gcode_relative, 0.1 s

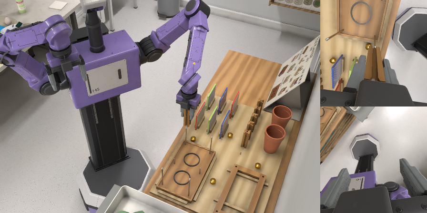R 374 -200 601, 0 0 -100, 0 -100 0, 94. L 417 257 247, 0 0 -100, -80 -60 0, 30. Base. Camera 1375 -339 1454, -63 30 -72, 45 89 -1

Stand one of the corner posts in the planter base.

T2 G91 G1 X-0.6 Y-0.2 Z-0.3 A0.0 B0.0 C0.0 S0.4
